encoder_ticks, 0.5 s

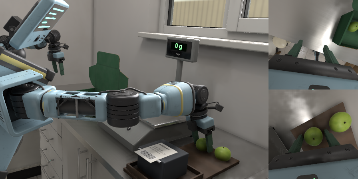R joints 130 66 -101 63 -94 78 -162, 581 -620 33, 21 -15 -96, -34 -94 7, 70. L joints 153 60 -99 116 -74 96 -125, 454 293 170, 17 0 -99, 0 -100 0, 69. Torso joints 380. Base. Camera -229 -1063 464, 67 70 -25, 73 -68 5
3525,2794,898,2767,979,2938,200,70,3786,2734,923,3363,1204,3138,630,69,380,0,0,2048

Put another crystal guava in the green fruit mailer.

3526,2797,898,2771,978,2938,202,64,3786,2734,923,3363,1204,3137,630,69,380,0,0,2048
